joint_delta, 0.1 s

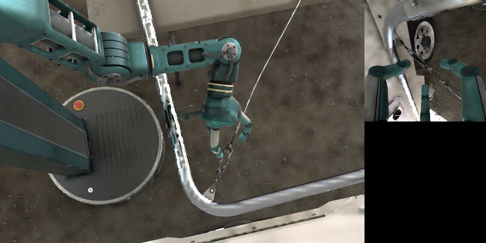R joints 1 15 68 -65 -104 -53, 438 -181 799, 9 -54 -84, 57 72 -40, 71, tips 0 -44 152, 38 22 153, -38 22 153. Torso joints 716. Camera 293 -299 1618, 5 23 -97, 98 -21 0

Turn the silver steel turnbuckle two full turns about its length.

R501500490502505509501t500500500i501500500m499500500
